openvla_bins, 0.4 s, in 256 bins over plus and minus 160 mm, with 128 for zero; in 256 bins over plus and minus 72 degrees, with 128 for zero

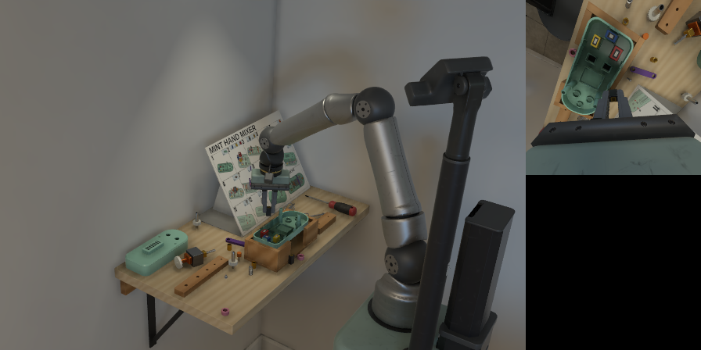R 18 99 1948, -4 89 45, -100 -4 -2, 14. Base. Camera 1080, 4 -89 -44

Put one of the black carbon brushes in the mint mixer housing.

134 148 106 125 173 150 0 128 128 128
